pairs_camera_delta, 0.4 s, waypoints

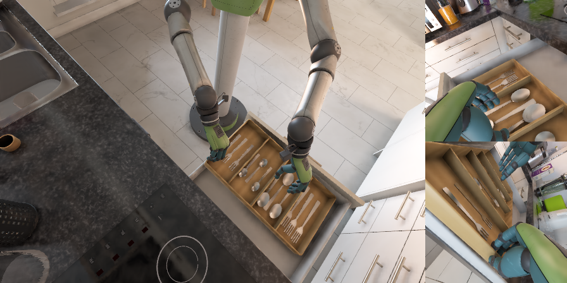R 4 44 761, -30 63 72, 72 65 -26, 0, tips 16 43 123, 24 56 125, 5 58 125, -12 60 121, -28 54 109. L 256 148 715, -34 53 78, -68 -71 18, 47, tips 15 -16 124, 21 -78 125, 4 -77 125, -13 -78 121, -28 -80 109. Camera 801, 6 -44 -90

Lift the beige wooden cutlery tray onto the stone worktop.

R: position x=+0 y=+0 z=-1 rotation rx=-0.1 ry=+0.1 rz=+0.1 thumb thumb_x=+4 thumb_y=+32 thumb_z=-18 index index_x=-4 index_y=-20 index_z=-9 middle middle_x=+0 middle_y=-9 middle_z=-4 ring ring_x=+0 ring_y=-6 ring_z=-2 little little_x=+0 little_y=+0 little_z=+0 | L: position x=+86 y=+31 z=-7 rotation rx=-8.4 ry=-5.8 rz=+7.0 grip=-1 thumb thumb_x=+0 thumb_y=+1 thumb_z=+0 index index_x=+0 index_y=+0 index_z=+0 middle middle_x=+0 middle_y=+0 middle_z=+0 ring ring_x=+0 ring_y=+0 ring_z=+0
